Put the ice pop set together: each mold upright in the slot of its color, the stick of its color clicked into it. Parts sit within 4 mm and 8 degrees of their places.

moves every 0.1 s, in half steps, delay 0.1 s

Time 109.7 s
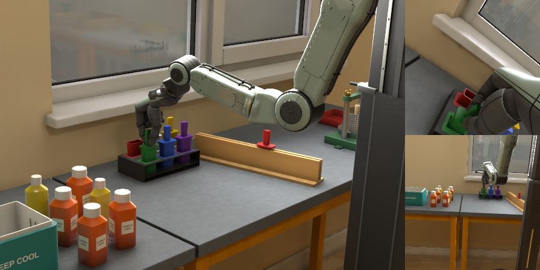C517 R467646716497600504434495575000t519541648i522567649m508554575r487551567e563603649

R502510498t500499500i500501500
R502504498
R502502498t500499500i500502500
R502500498500500498500t500499500
R502496498t500497500i499504501
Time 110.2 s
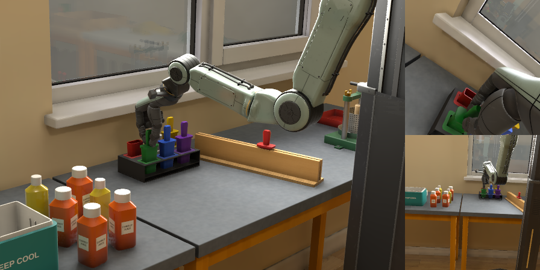C517 R467646716498600503434497575003t519539649i522569649m508554575r487551567e563603648

R500492500t500493500i498510501m500500502r500499504
R500478500t500493500i498510501m500498508r500499506
R500460500m500499506r500499506
R506440501500504500500i500503500m500499509r500499507
R516428505500510500500i500501500r500499506
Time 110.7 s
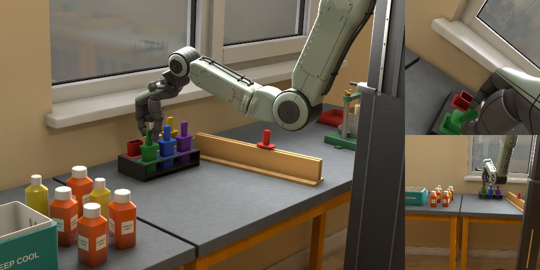C517 R468638716498600503435497576015t519532649i520580650m508552583r487550575e562602649

R545442512500522498500m499500506r500499505
R574464522498532498500
R586480525498536500500
R591488526498538500500m500500501
R593494526498538498500
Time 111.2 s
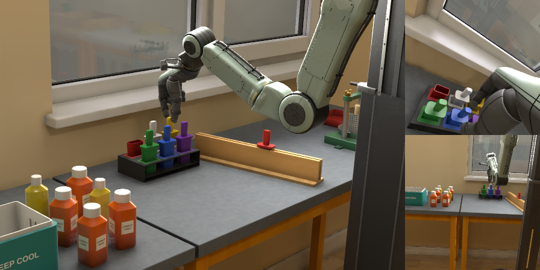C517 R487627721498600502459497591016t519531649i520580650m508552589r487549579e568604647

R593498526500538496500
R593500526500538498500
R593500526500538498500
R593502526498538498500
R591502526498538498500
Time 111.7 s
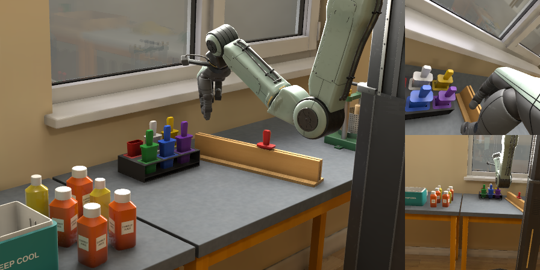C517 R512627728499600501494499600016t519531649i520580650m508552589r487549579e576606644

R593504526500538498500
R593508526500538498500
R593510526500538498500
R592512524500538498500
R590516524500538500500
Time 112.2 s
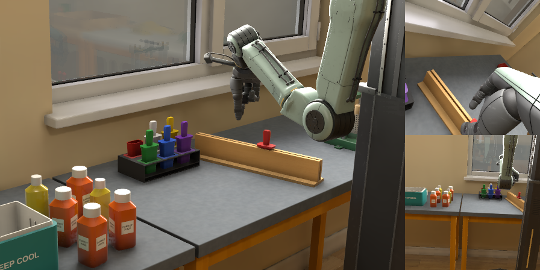C517 R538629734499600500530500595016t519531649i520580650m508552589r487549579e581607642

R586522525500536498500
R570532520500532498500
R547538514500526498500
R525524506500516498500
R508508501
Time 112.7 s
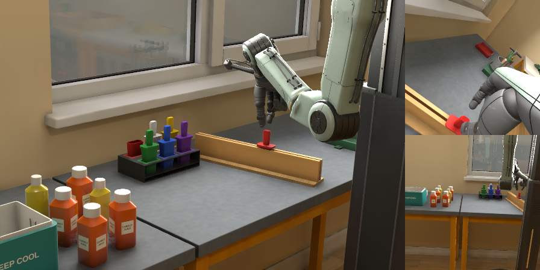C517 R554636739499600500554500584016t519531649i520580650m508552589r487549579e584607641

hold
hold
R500522498t501502500i500498500
R500542498t500505500i500495500
R500546498
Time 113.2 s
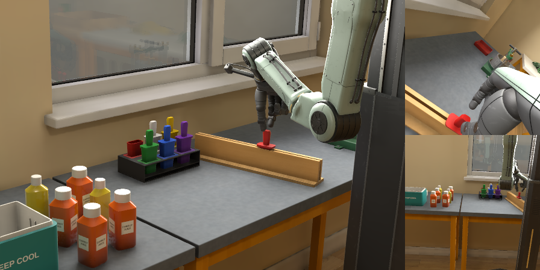C517 R554641739500600500554500584013t519533649i521579650m508552589r487549579e584607640

R500542498t500504500i500495500
R500536500t500504500i500495500
R500526500t500504500i500495500
R500514500t500504500i501494500
Rt500504500i501494500
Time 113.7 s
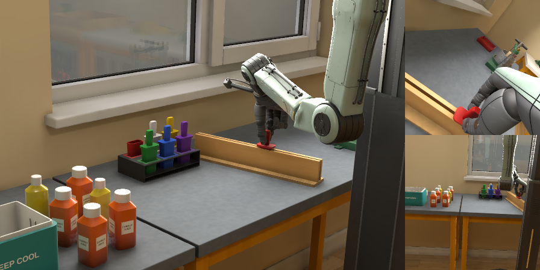C517 R554649738500600500554500584002t519540649i521571650m508552589r487549579e586607638

Rt500504500i501494500
Rt500502499i500497499
R500496500t501506498i501493497m500500498r500500498
R500478500t501511496i502489495m500500496r500500496
R500454500t501513496i502488496
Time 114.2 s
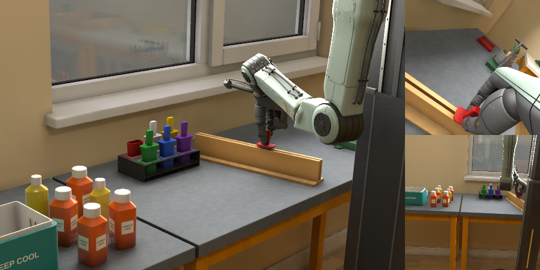C517 R554647738500600500554500584000t519541648i522567650m508552587r487549577e585607639

R500428500500498500500m500500496r500500497
R498410500500496500500m500500496r500500497
R486404497500486500500t502512497i502488496m500500496r500500497
R470408497498474498500m500500496r500500497
R445422493498468498500m500500496r500501497
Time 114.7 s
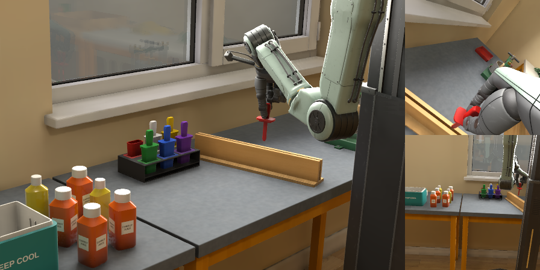C517 R551624738500600500544500590000t519542648i522567650m508553581r487549572e582607644

R425436490500468500500
R415450489500468500500m500500497r500501497
R409460490498468500500
R405468488498468500500m500501498r500501498
R403476488498468502500
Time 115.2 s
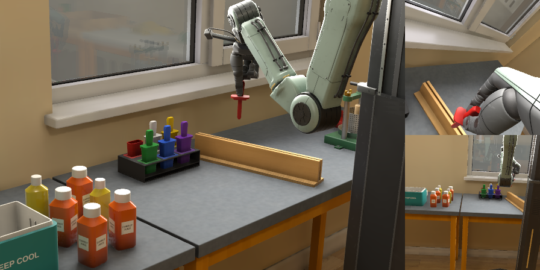C517 R527610735501600500514500599000t519542648i522567650m508553577r487550569e572604652

R400482486500468502500t503512496m500501499r500502499
R400486486500468502500
R400490486500468502500
R401494488500470502500
R401498488498470502500
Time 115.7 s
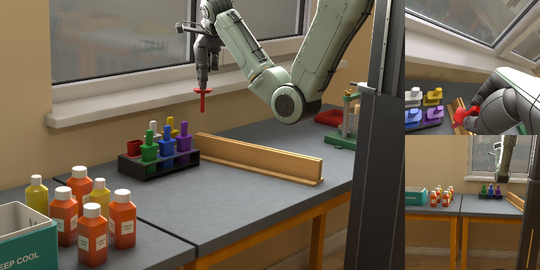C517 R499606732501600500484500599000t519542648i522568650m508554576r487552567e560600657

R400502486498468502500
R400508486500468502500
R401514488500468502500
R403524488500468502500
R407534488500468504500
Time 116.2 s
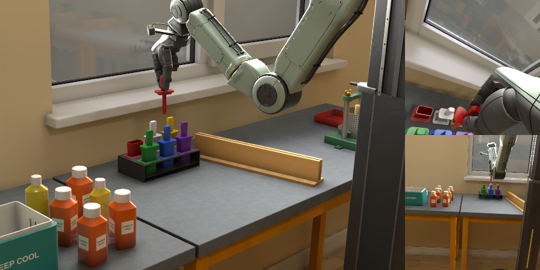C517 R471609729502600500454501589000t519542648i522568650m508554576r487552567e549594661

R419550491500468504500
R435562492500470502500
R461564495500478502500
R486558499500486504500
R500536500
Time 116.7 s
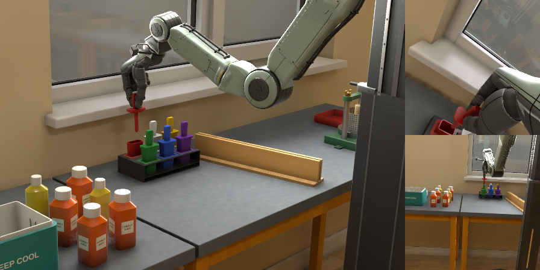C517 R455625727501600500434501575000t519542648i522568650m508554576r487552567e546593661

hold
R502502502500500502500
hold
R500504500
R500518500502500504500
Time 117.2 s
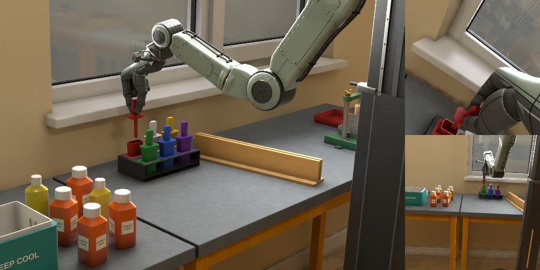C517 R456626727500600500434500575000t519542648i522568650m508554576r487552567e547593661

R500536498506500505500
R502548498
R500550500
R500546500500500502500
R500540500
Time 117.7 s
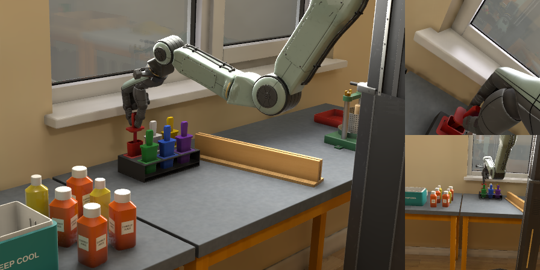C517 R455638727497600503434496575000t519542648i522568650m508554576r487552567e551596658

R502538500
R502536500
R500536500
R500536500
R502536498
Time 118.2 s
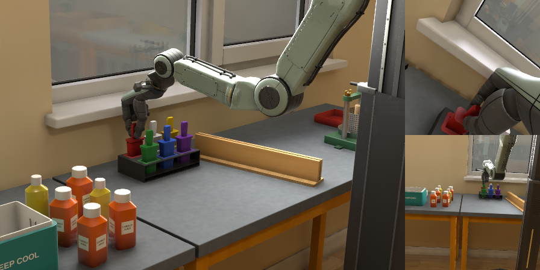C517 R455646727496600503434496575000t520542648i522567650m508554576r487552567e551596658

R504534498
R504536498t501512497
hold
hold
R504526496t501510497i501492497
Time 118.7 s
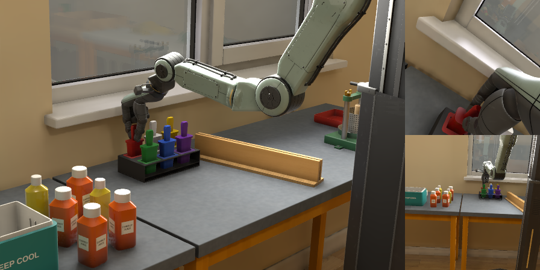C517 R455646728495600504434494575001t519540648i522566650m508554576r487552567e551596658

R504518496t500504499i500498499
R504510498t501500500i500501500
R504504498t500499500
R504502498t500499500i500501500
R502500498t500499500i500501500
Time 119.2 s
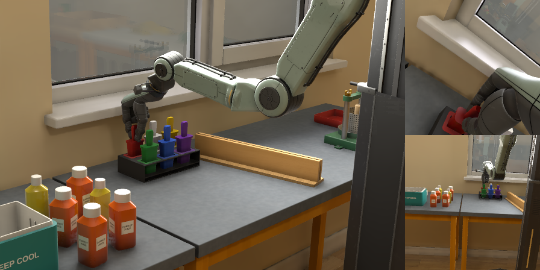C517 R455646727496600503434496575003t519539649i522568650m508554576r487552567e552597657

R500496500t500497500i499503500
R500492500t500493500i498510500m500499503r500498503
R500480500t500491500i498513500m500497505r500497507
R500466500t500490500i498513500m500499509r500497508
R500448500i499509500m500500507r500498507
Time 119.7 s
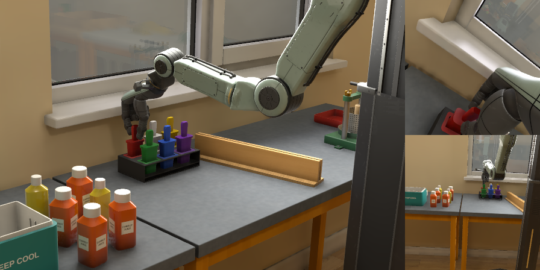C517 R455642727497600503434496575018t519529649i520581650m508552582r487549574e551596658

R504434498t500497500m500500505r500499505
R515424491m500500503
R531422483m500500503r500500502
R546430476
R556444469m500501502
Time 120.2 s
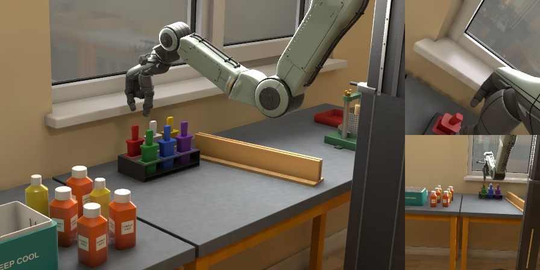C517 R462622724496600503434495575024t519526649i520586650m508552588r487548579e553598657

R552462471
R542478476
R523492488
R508500497
hold
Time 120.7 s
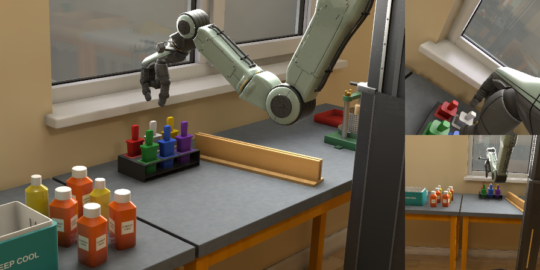C517 R471616718496600503434495575024t519526649i520586650m508553589r487548579e559600653

hold
hold
hold
hold
hold
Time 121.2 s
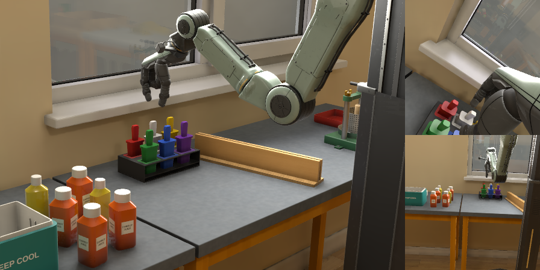C517 R471616718497600503434496575024t519526649i520586650m508553589r487548579e558600653

hold
hold
hold
hold
hold
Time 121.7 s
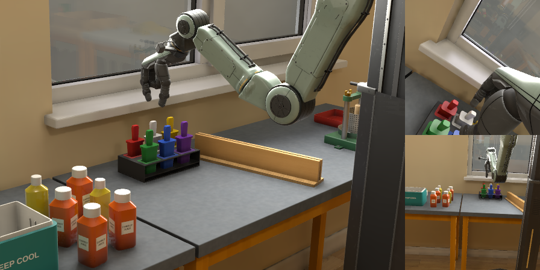C517 R471616718497600503434496575024t519526649i520586650m508553589r487548579e558600653

done
